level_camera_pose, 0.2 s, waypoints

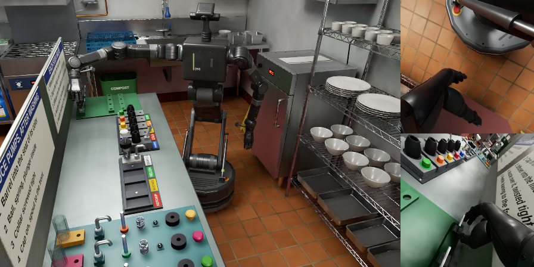R -678 720 1577, -7 100 -2, 33 0 -94, 29, tips 15 25 124, 23 69 125, 6 69 125, -10 40 66, -22 40 60. L 400 1276 2101, 12 68 72, 11 -73 67, 96, tips 15 12 123, 21 -106 124, 4 -106 125, -13 -107 122, -28 -104 102. Base. Camera 1705, 1 50 87, 100 -2 0
R330680644493600498533500406029t500500500i500500500m500500500r500500500l500500500 L600819775512568572511427567096t500500500i500500500m500500500r500500500l500500500 B500500500

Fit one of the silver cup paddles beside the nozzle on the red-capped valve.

R331687644493600498533500406029t500501500m500501501r500500501
